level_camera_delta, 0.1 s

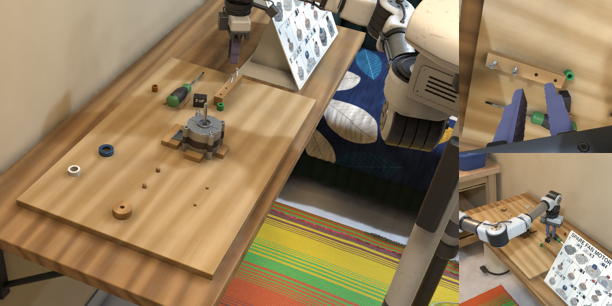R 80 756 1406, 1 100 0, 15 -1 -99, 23. Base. Camera 898, 6 60 80, 100 -9 0

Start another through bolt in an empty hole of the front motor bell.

R503514523501472499500 B500500500
